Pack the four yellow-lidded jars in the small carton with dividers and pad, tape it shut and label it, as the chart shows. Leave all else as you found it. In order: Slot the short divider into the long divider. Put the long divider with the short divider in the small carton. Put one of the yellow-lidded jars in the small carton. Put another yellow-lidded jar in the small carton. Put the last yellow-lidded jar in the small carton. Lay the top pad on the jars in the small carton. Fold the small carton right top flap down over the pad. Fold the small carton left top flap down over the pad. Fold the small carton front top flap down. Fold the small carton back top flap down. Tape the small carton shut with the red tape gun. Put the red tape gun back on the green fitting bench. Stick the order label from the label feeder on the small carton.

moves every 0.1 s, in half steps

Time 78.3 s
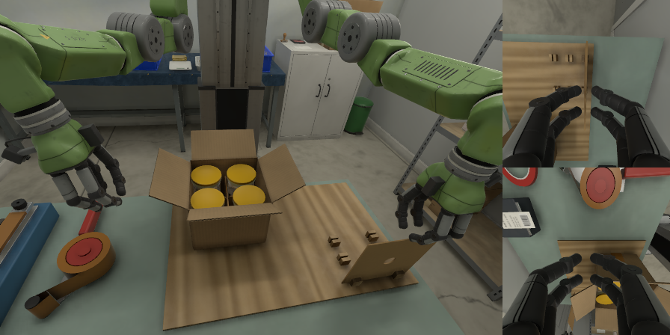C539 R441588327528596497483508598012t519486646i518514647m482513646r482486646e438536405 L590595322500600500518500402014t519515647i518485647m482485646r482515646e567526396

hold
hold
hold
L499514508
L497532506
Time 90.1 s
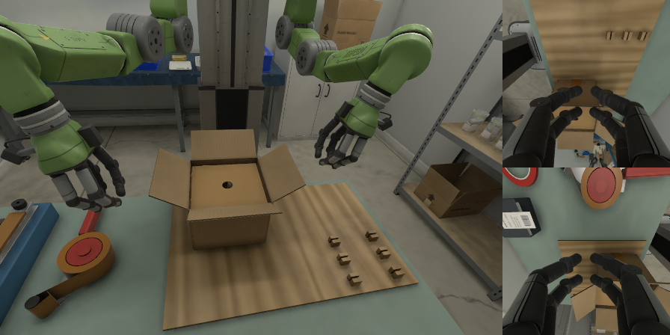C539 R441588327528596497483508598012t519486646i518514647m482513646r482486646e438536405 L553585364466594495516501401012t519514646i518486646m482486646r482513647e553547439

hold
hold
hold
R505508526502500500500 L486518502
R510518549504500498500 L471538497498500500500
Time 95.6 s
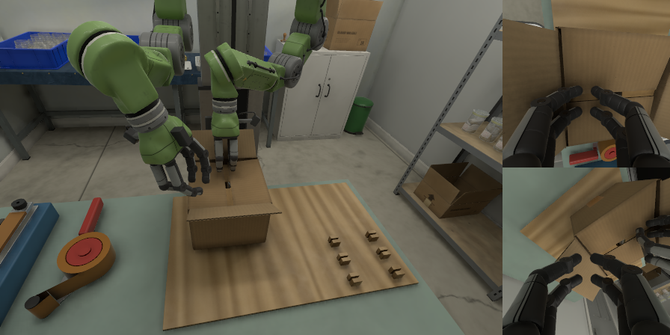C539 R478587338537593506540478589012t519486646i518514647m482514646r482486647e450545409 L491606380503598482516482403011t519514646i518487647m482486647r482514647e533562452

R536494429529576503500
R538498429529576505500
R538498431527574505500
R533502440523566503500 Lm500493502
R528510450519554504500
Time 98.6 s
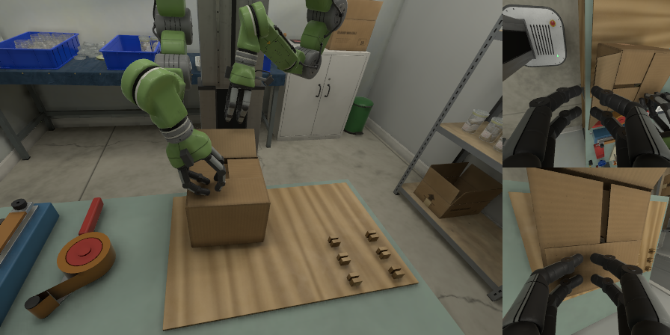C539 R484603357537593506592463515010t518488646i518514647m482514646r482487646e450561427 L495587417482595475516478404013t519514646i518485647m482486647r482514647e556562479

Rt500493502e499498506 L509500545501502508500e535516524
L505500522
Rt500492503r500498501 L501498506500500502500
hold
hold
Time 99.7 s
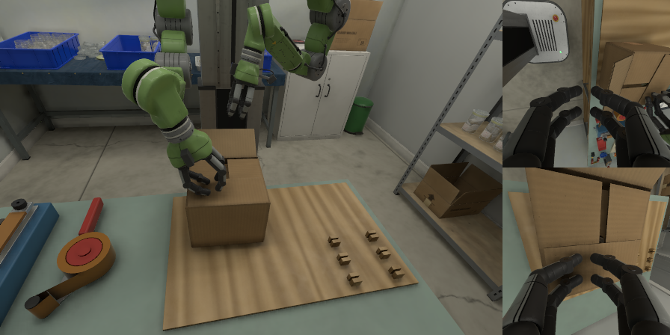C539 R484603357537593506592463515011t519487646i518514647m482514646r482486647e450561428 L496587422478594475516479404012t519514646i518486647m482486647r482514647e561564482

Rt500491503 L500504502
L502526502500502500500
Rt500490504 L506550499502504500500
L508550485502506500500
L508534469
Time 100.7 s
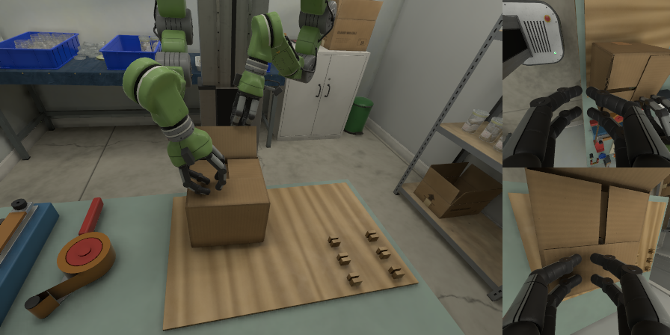C539 R484602357537593505592463515012t518486647i518514647m482514646r482485647e450561427 L499589407477594476513479403005t519507644i518486647m482486647r482509645e552566479

Rr500499500 L508498427t500510505
L508506427t500511504r500507502
Rt501490503r500499500 L508506427t500508503r500505502
Rr500500501 L508506431t500501500
Rr500499501 L507512437r500501501
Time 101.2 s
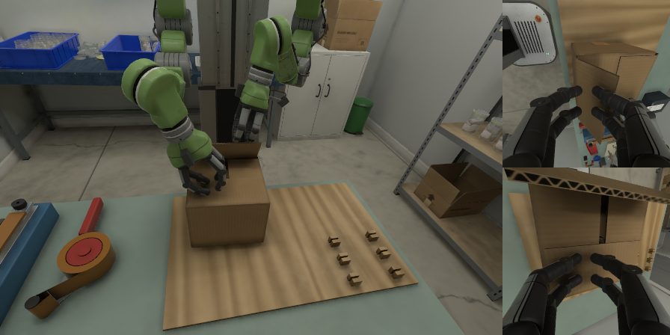C539 R484603357537593506592463515011t519487646i518514647m482514646r482486647e450561428 L502590388477595478513480403012t519514647i518486647m482486647r482516647e544566466

L507524443t500500499r500498500
Rr500499500 L506534449r500498499
L506536461r500498499
L505534471t500509502i500497500m500498500r500502499
L503528473504500502500t500515503i500493500m500493500r500507500
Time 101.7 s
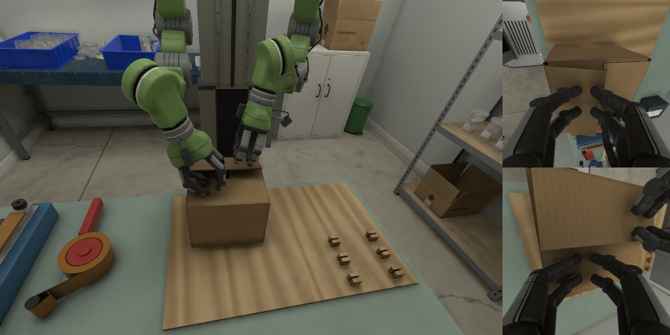C539 R484603357537593506592463515011t519487646i518514647m482514646r482486647e450561428 L503598377477595478513480403014t518514646i518485647m482485647r482515646e541568458

L501522472510500503500t500515502m500494500r500506500
L502514468518500502500t500511501
Rt499490503r500501500 L502510466522500501500t500501500i500498500
L502508468521500504500t500495499
R498506500 L501508476514500502500
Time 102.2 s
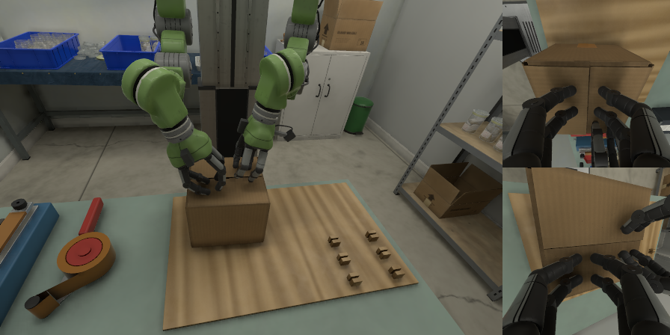C539 R484603357537593506592463515011t519487646i518514647m482514646r482487646e450561428 L504602369475597495513498401030t518524647i518477647m482480647r482520647e538564444

R488486497t499490504 L501512488508500501500t500496500i500501500
R471462495498500500500t499487503i500503500m500503500r500496500 L500514498t500498500
R448446486496500502500t500488500i500509500m500508500r500491500 L500512502i500502500
R429446476493502505500t501493498i500514500m500513500r500486500 Li500504500
R417464465491502507500t501497498i500511500 L498512504
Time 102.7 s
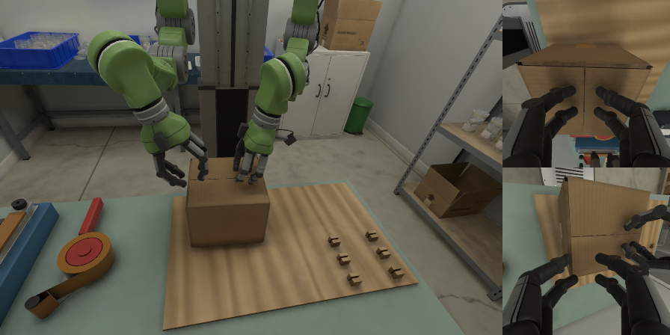C539 R471592353535594502592465515037t518471648i518524647m482523647r482476647e448556426 L504602368475597497513500401028t518521646i518477646m482479647r482521647e538564441

R413482458491502509500t500500499 Li500504500
R410488454491502511500t500501499 Li500504500
R408488452489504511500 Li500505501
R408488454487504512500
R408490456487502512500
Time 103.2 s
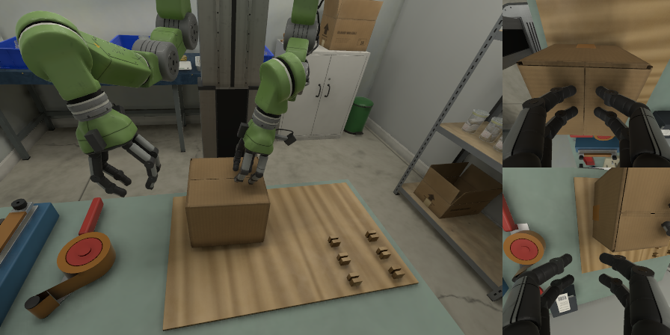C539 R446589340526596492596475516040t518472646i518528647m482528647r482472647e442551418 L504602368475597497513501401028t518521647i518477647m482479647r482521647e538563441

R415490458489502511500 Li500506500
R423490461489502509500
R440492471491502509500 Li500506500
R461496480495502507500
R481498490
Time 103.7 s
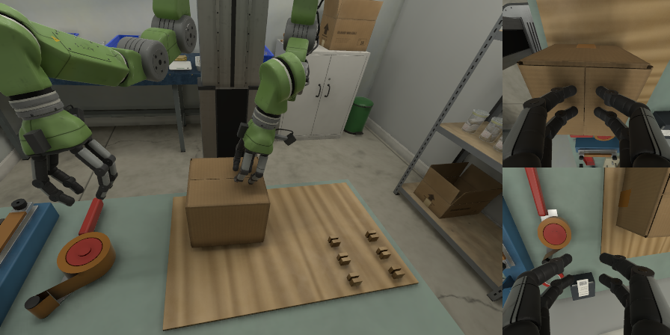C539 R429587331520597485597482516040t518472646i518528647m482528647r482472647e437549412 L504602368475597497513501401027t519521647i518478647m482479647r482521647e537563441

Li500506500
hold
Li500507500
Li500507499
Lt500499500
hold
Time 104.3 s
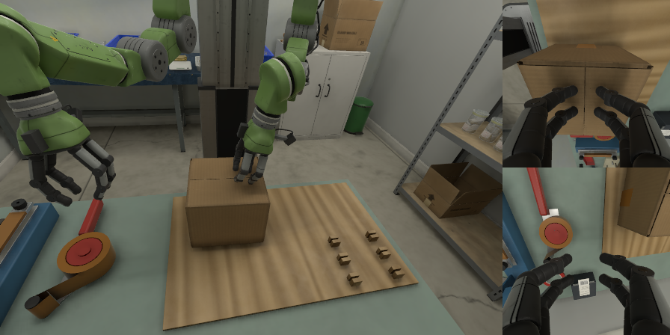C539 R429587331520597485597483516040t518472646i518528647m482528647r482472647e436549411 L503602368475597497513501401024t519521646i518480646m482479647r482521647e537563441

R502500500 L500512504
Li500503500
R502498502
Lt499500501i500502500
hold
L500512504i500501500
L498512502t500501501 B499501500
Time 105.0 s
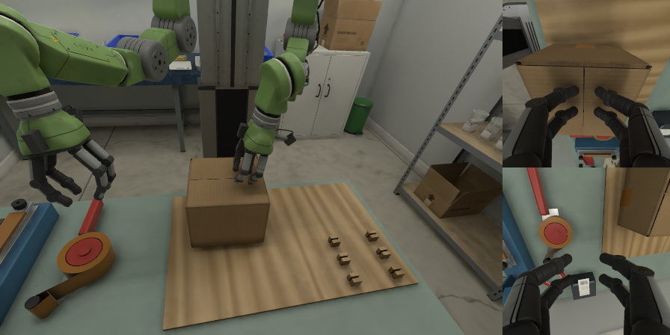C539 R429587331520597485597483516040t518472646i518528647m482528647r482472647e436549411 L504602367475597497513500401022t518519646i518481646m482479647r482521647e538564441

L498512498i500500501 B497502499
L500512496t500502501 B496502499
L499512494t500503501i500500501 B495503499
L497512490 B493504498
L496512486500500502500t500504501i500499501 B491505498
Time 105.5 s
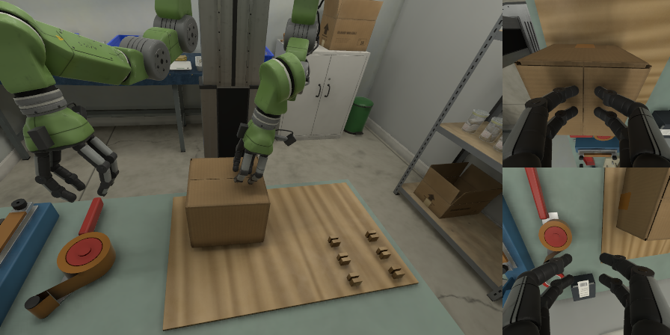C539 R429587335519597485597483515040t518472646i518528647m482528647r482472647e437549414 L503602367475597497513500401022t518519646i518481646m482479647r482521647e538563441

L496512486 B491505498
L496512484i500498501 B490505497
L496512480500498502500i500497501 B489506497
L495512476t500504502i500496501 B488507497
L495512476 B487507497
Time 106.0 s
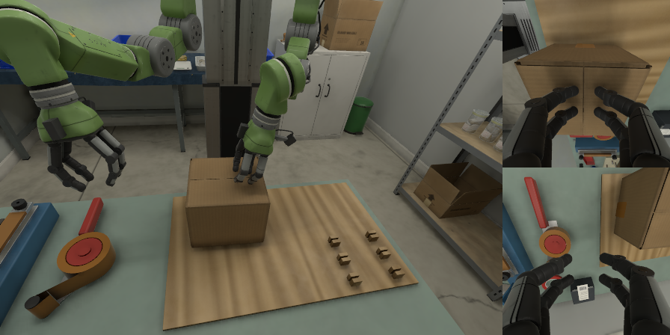C539 R430587342519597485597483514040t518472646i518528647m482528647r482472647e439549421 L503602367475597497513500401022t518519646i518481646m482479647r482521647e538561441

L495512476t500505502 B486507496
L493512477500498502500t500506502i500496502 B486508496
L493512475 B486508496
L493512475t500506502i500495502 B486508497
L493512475500498502500 B486508497
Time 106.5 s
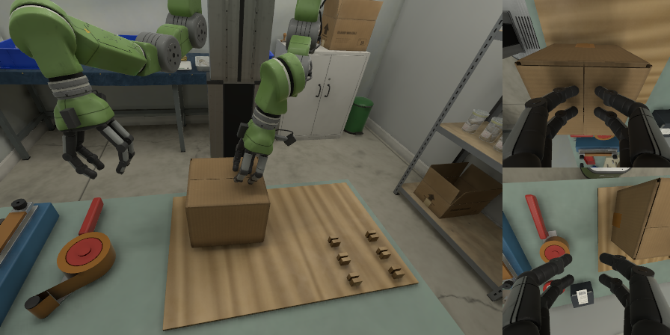C539 R431587351519597485598483513040t518472646i518528647m482528647r482472647e441549430 L503602367475597497512500401023t519520646i518481646m482479647r482521647e539559442

L493512475t500506502i500494502 B486508496
L493512475t500507502 B486507496
L493512475i500493502 B486507497
L493512477500498502500 B487507497
L493512479t499507502i500493502 B488507497
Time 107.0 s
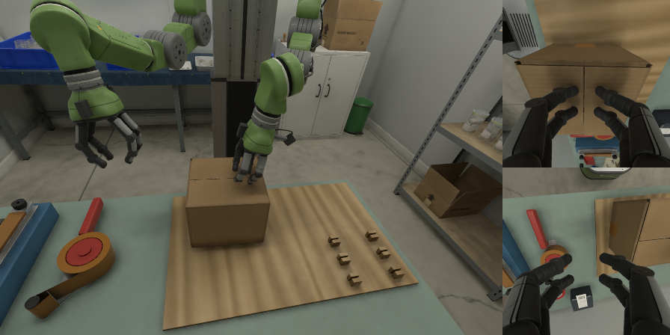C539 R432587360519597484598483512040t518472646i518528647m482528647r482472647e443549439 L503602367475597496513499401024t519520646i518481646m482479647r482521647e539556443

L493512479i500492502 B488507497
L494512481 B489506497
L496512484 B490505497
L494512487502498502500i500492503 B491505498
L495512489 B492505498
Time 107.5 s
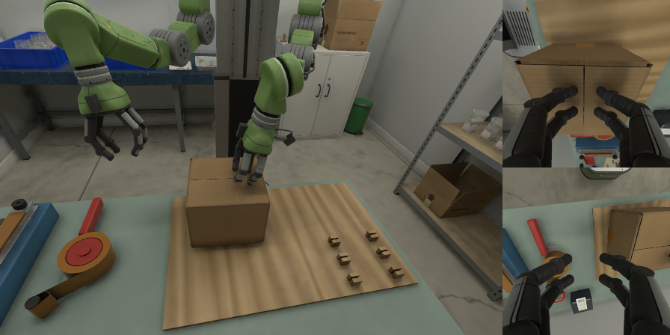C539 R433587366519597484598483511040t518472646i518528647m482528647r482472647e445549446 L503602367475597497513500401026t518522647i518480646m482479647r482521647e540552443

L495512493 B494504498
L498512496500500502500i500492502 B496502499
L498512498 B497502500
L498514500 B498501500
Lt500504501i500492502
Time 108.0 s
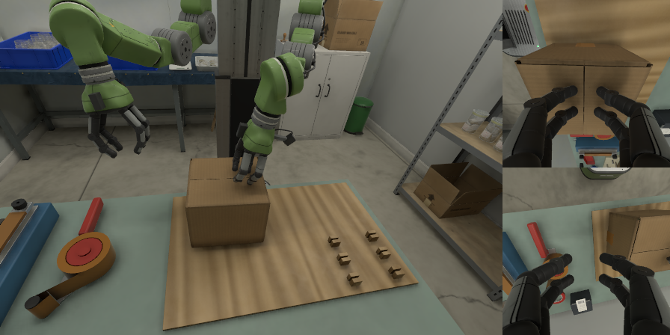C539 R434587369519597484598483510040t518472646i518528647m482528647r482472647e445549448 L503602367475597497513500401027t518522647i518479646m482479647r482521647e540551443

L500512504
hold
Lt501503501
hold
hold
L502498502500500500500
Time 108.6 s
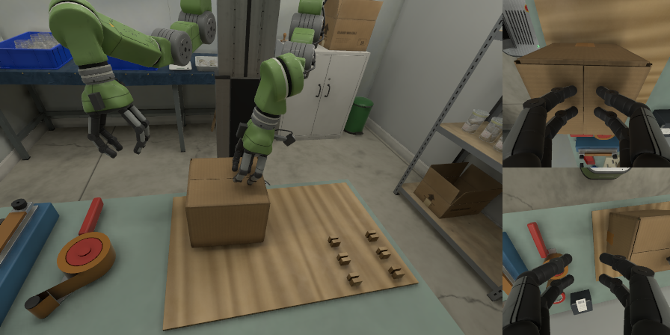C539 R433587369519597484598483510040t518472646i518528647m482528647r482472647e445549448 L503602367475597497512500401028t518522647i518478647m482479647r482521647e540551443

R502506502e500506498 Le500504498
R502516502e500516498 Lt500502501e500512498
R502522502e500524498 Lt500501501i500497501e500518498
R502524502e500528498 Li500498501e500520498
R502524502e500526498 Li500499501e500520496
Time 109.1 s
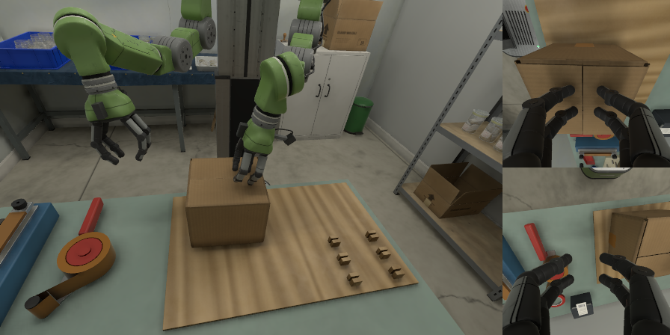C539 R434593368519597484598483510040t518472646i518528647m482528647r482472647e445554448 L503602367475597497512500401032t519523648i518475648m482479647r482521647e540554442

R502518502e500520498 L500504504t500501500i500500501e498516496
R502508502 Lt500500499i500501500
Lt500499500
Lt500499500i500502499
hold
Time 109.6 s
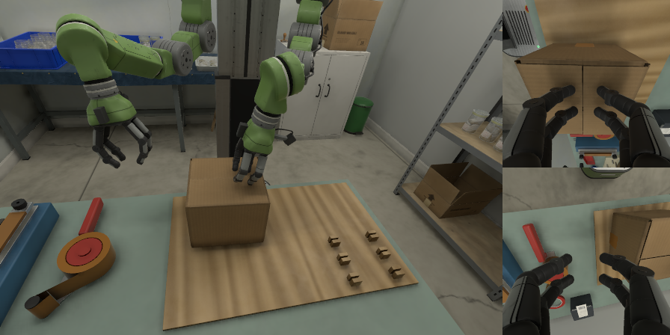C539 R434595368519597484598483510040t518472646i518528647m482528647r482472647e445557448 L503602367475597497512500401031t519523647i518476648m482479647r482521647e540555442

Lt500498500i500503499
Lt500498499i500503499
R498500504 Li500503499
R492504503500500504500 Lt500498499i500503499
R484512504501500512500
R474520505504500518500 Lt499498500i500503500
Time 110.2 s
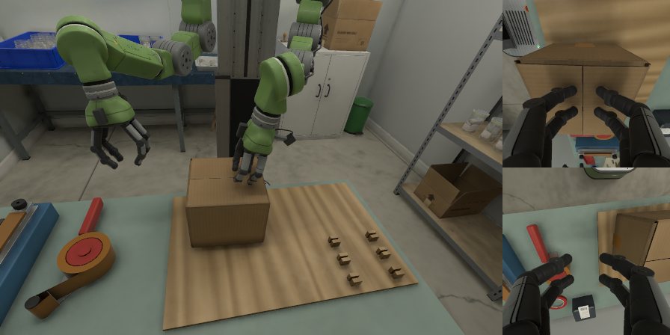C539 R431596369515598485599486510040t518472646i518528647m482528647r482472647e446557449 L503602367475597497512500401027t519521646i518478646m482479647r482521647e540556442

R460524507505498524500
R449528508505498530500
R439532511508498535500
R429530514511496541500
R419526515512492549500 Lt501500500
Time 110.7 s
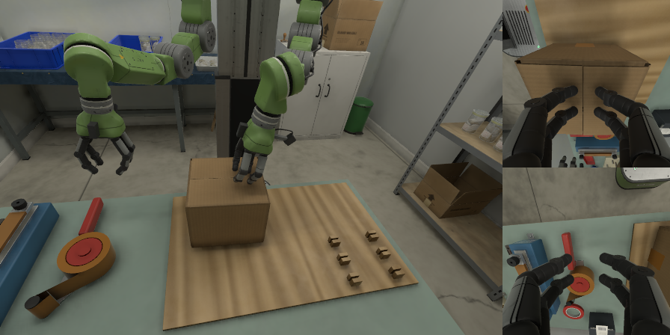C539 R415604371487599492598514513040t518472646i518528647m482528647r482472647e446559448 L503602367475597497512500401024t518520647i518480646m482479647r482521647e540556442

R411520516514488555500 Li500501500
R407510517519484560500
R405496515522480564500
R407482511524476570500
R414466502529470573500 Lt500501500
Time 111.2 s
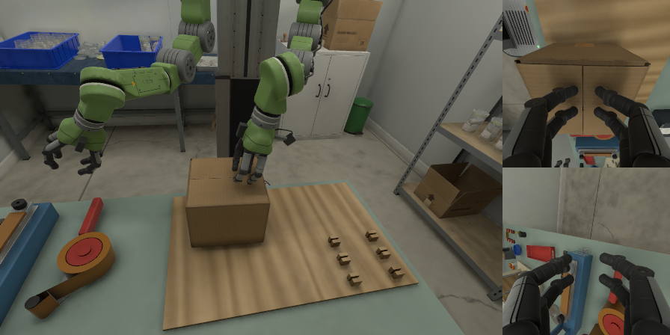C539 R388605374437577501573559534040t518472646i518528647m482528647r482472647e448563448 L503602367475597497512500401024t518520646i518480646m482479647r482521647e540556442

R426450490533464577500 Li500499500
R445438474537460580500
R469430457544454582500
R497426438550450583500
R527428424556446584500 Li500499501
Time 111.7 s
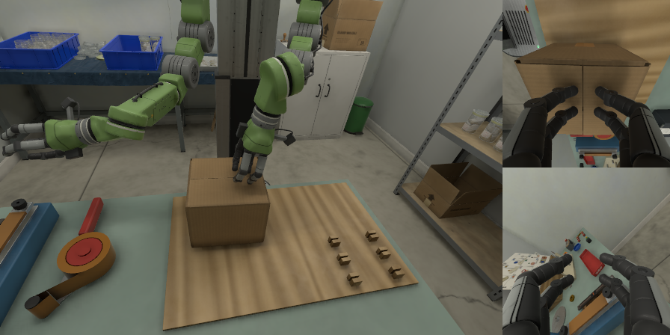C539 R374587364403517485500566575040t518472646i518528647m482528647r482472647e451568449 L503602367475597497512500401024t518520646i518480646m482479647r482521647e540556442

R558436413562444585500 Lt500502501
R588452407567446589500
R614468408571448592500 Li500498501
R635488414574452596500
R648508424572456600500
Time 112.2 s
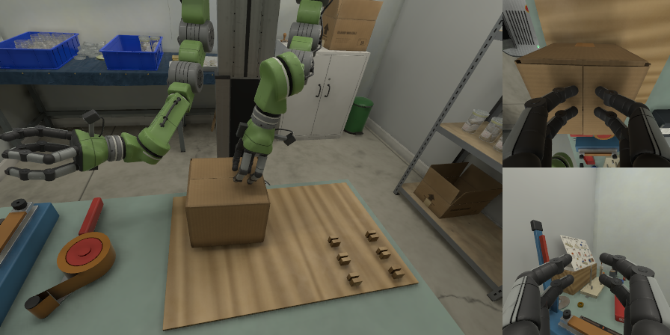C539 R400575338430469436438482576040t518472646i518528647m482528647r482472647e454573453 L503602367475597497512500401024t518520646i518480646m482479647r482521647e540556442

R657528433572458604500 Li500497501
R657552444573460608500 Lt501502501
R639576452570462599500e504516516
R604590460565466575500e503518506 Le500504498
R563590467562474545500 Lt500502500
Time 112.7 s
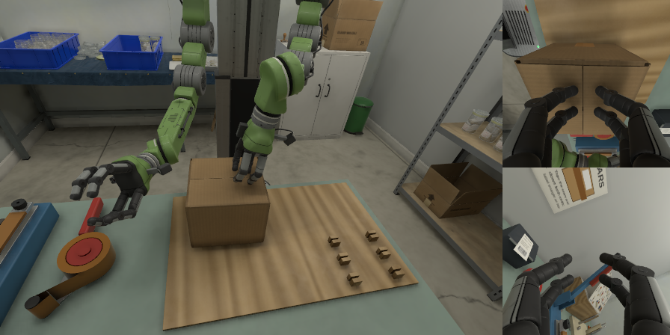C539 R439592322484486402475405518040t518472646i518528647m482528647r482472647e455577457 L503602367475597497512500401025t519521647i518480647m482479647r482521647e540556442

R527578473557486522500 Li500496501
R504568481553496504500
R493560489549504492500
R484552498547512487500
R473544507545520485500 Lt500502501
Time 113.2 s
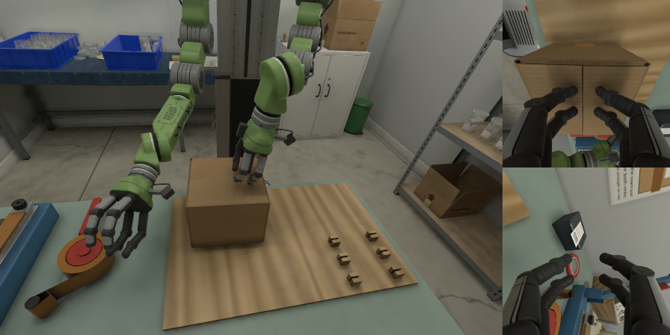C539 R439612317487532406478407471040t518472646i518528647m482528647r482472647e455573451 L503602367475597497512500401025t519521646i518479647m482479647r482521647e540556442

R463536514543524487500
R456528523541528487500
R451520530537532488500
R448516538535536486500
R445510543532538484500
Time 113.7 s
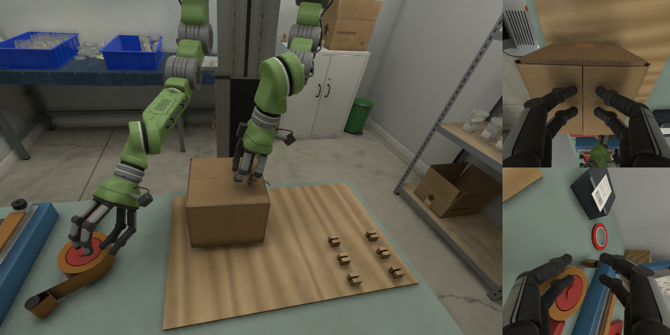C539 R426621324471565429456426450040t518472646i518528647m482528647r482472647e453567444 L503602367475597497512500401026t519521647i518479647m482479647r482521647e540556442

R445508545530538480500 Lt500503501
R447504546527540477500
R449502548525540471500
R453500548522538467500
R459494545520534463500 Lt499502501
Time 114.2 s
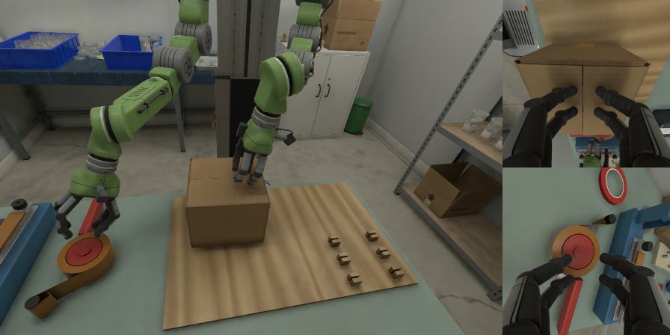C539 R411623337469586459424452457040t518472646i518528647m482528647r482472647e447558438 L503602367475597497512500401026t519521647i518479647m482479647r482521647e540556442

R467492542518530462500
R474488537514526466500
R479484531510522469500 Lt500502500i500497500
R483482526509518473500
R484482522507514477500
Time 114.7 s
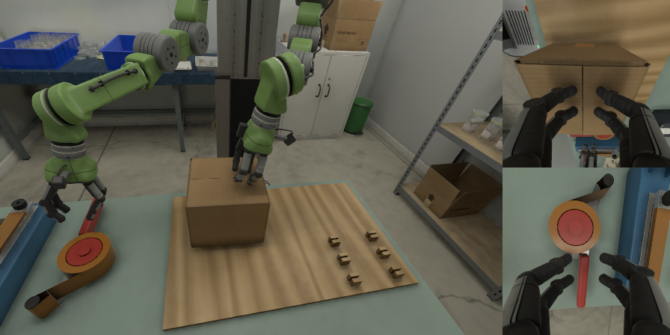C539 R405620347491596476405484473040t518472646i518528647m482528647r482472647e438549434 L503602367475597497512500401027t518522647i518479646m482479647r482521647e540556442

R488484519506512479500
R490484515504510483500
R491486513503506488500 Lt501501501i500498501
R495490511501504492500
R497494510501504494500
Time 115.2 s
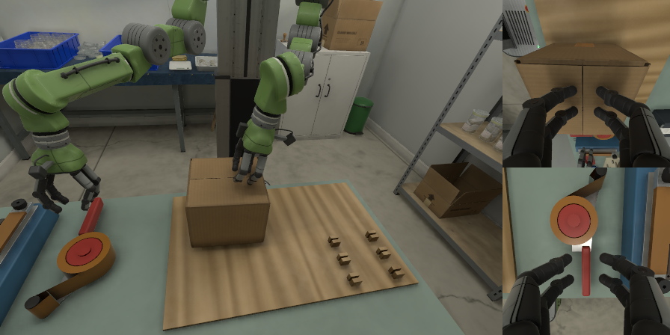C539 R402617351503598479402498480040t518472646i518528647m482528647r482472647e433545433 L503602367475597497512500401027t518522647i518478646m482479647r482521647e540556442

Li500498501
R502496502
Lt500501500
Lt500500499i500499502
hold
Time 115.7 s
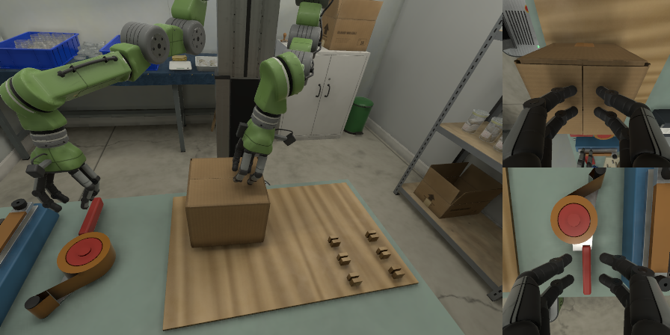C539 R402617351504598479402500481040t518472646i518528647m482528647r482472647e432544433 L503602367475597497512500401027t518522646i518478647m482479647r482521647e540556442

Li500499501
Lt500500501
Li500499500
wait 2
R502496504
R503496506 Lt500499500i500500499
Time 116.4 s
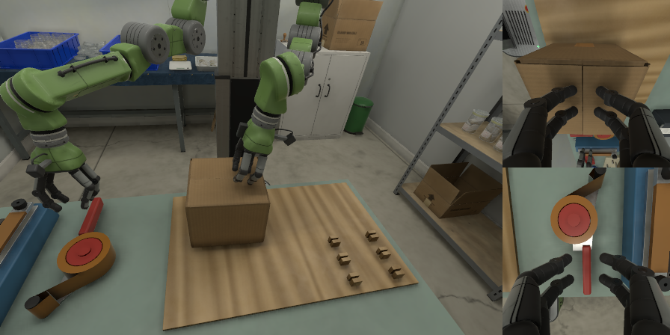C539 R402617351504598479402500481040t518472646i518528647m482528647r482472647e433544433 L503602367475597497512500401027t518521647i518478647m482479647r482521647e540556442

hold
hold
Re500558498
Re500558498 Li500501501
Re500558498
hold
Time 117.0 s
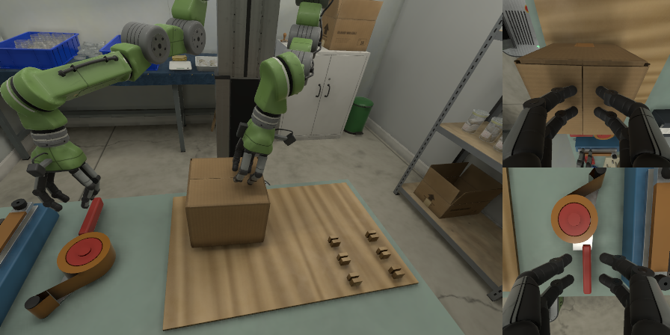C539 R402617351504598479402500481040t518472646i518528647m482528647r482472647e433544434 L503602367475597497512500401027t518521647i518478647m482479647r482521647e540556442

Rt500501500i500498500m500498500r500502500
R502518502t500503499i500495499m500495499r500505499e497516494 Li500501500e500500498
R500544502t500501500i500499500m500499500r500501500
R500564502500498500500t500504500i500494499m500494499r500506499 Lt500499499
R500572502t500500501i500501501m500501501r500499501
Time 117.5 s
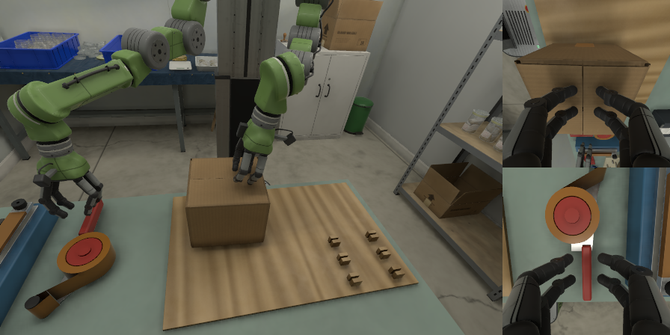C539 R401625351504598480402500480034t518474646i518525646m482524646r482475646e432548432 L503602367475597497512500401026t518521647i518479647m482479647r482521647e540556442

R502572504
R502560504i500503500 Lt500499500
R502544502r500499500 Li500501499
R500532502t500502500i500498500m500498500r500503500
R502516502t500508500i500492500m500492500r500508500
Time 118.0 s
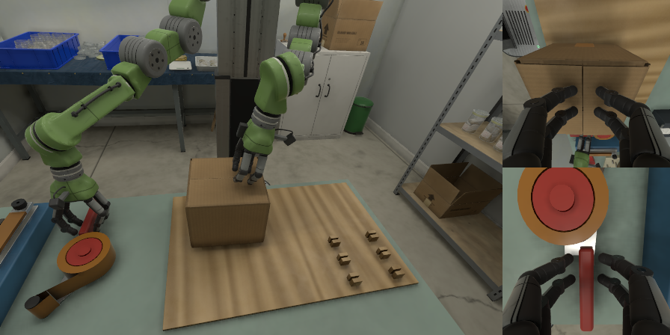C539 R401641351504598480402500480035t518474647i518526646m482525647r482475647e431553430 L503602367475597497512500401026t518521646i518479646m482479647r482521647e540556442

Rt500513500i500488500m500487500r500513500
R502498504500500500500t500513500i500488500m500487500r500513500
Rt500503499i500496499m500495498r500505498
Rt500510494i500483492m500483491r500517491
Rt500521488i500469483m500469482r500530482 Li500501501
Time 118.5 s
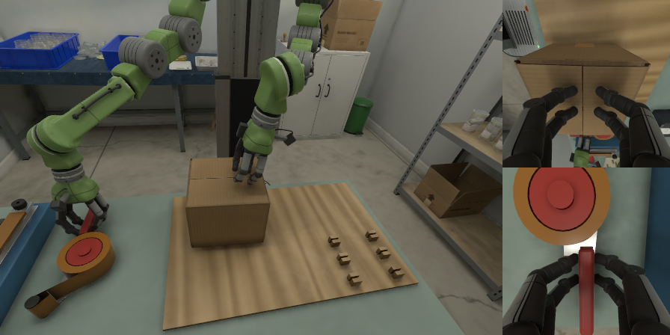C539 R402642351504598480402500480018t518484647i518517647m482517647r482483647e431553429 L503602367475597497512500401026t518521646i518479646m482479647r482521647e540556442

Rt500526485i500463477m500462477r500538476
R502494502i500464479m500464478r500537478
R502474502
R502448502t500525487
R502424502493492507500m500464479
